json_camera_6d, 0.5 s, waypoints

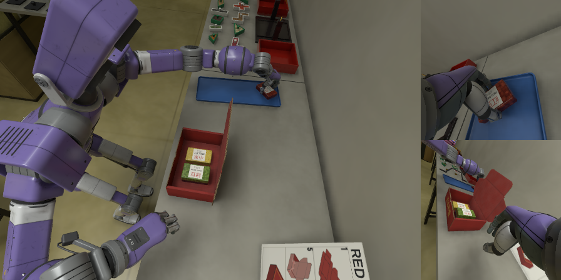R -128 227 535, 15 38 91, 75 -65 15, 25, tips 15 27 125, 21 67 125, 4 67 125, -13 67 121. L 290 -260 1054, -9 44 89, -86 41 -29, 57, tips 16 -10 125, 21 -82 126, 4 -82 126, -13 -81 122. Base. Camera 1528, 6 -55 -83
{"right": {"position": [-0.128, 0.227, 0.535], "rotation": [-0.650, -0.657, 0.381, 0.745, -0.650, 0.152], "gripper": 0.025, "thumb": [0.015, 0.027, 0.125], "index": [0.021, 0.067, 0.125], "middle": [0.004, 0.067, 0.125], "ring": [-0.013, 0.067, 0.121]}, "left": {"position": [0.290, -0.260, 1.054], "rotation": [0.497, 0.796, -0.347, -0.863, 0.412, -0.292], "gripper": 0.057, "thumb": [0.016, -0.010, 0.125], "index": [0.021, -0.082, 0.126], "middle": [0.004, -0.082, 0.126], "ring": [-0.013, -0.081, 0.122]}, "base": [0.000, 0.000, 0.000]}

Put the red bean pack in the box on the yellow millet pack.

{"right": {"position": [-0.128, 0.227, 0.535], "rotation": [-0.656, -0.653, 0.377, 0.741, -0.651, 0.162], "gripper": 0.025, "thumb": [0.015, 0.026, 0.125], "index": [0.021, 0.067, 0.125], "middle": [0.004, 0.067, 0.125], "ring": [-0.013, 0.067, 0.121]}, "left": {"position": [0.286, -0.285, 1.010], "rotation": [0.497, 0.796, -0.347, -0.863, 0.412, -0.292], "gripper": 0.041, "thumb": [0.016, -0.023, 0.124], "index": [0.021, -0.074, 0.125], "middle": [0.004, -0.077, 0.125], "ring": [-0.012, -0.079, 0.122]}, "base": [-0.001, 0.000, 0.000]}
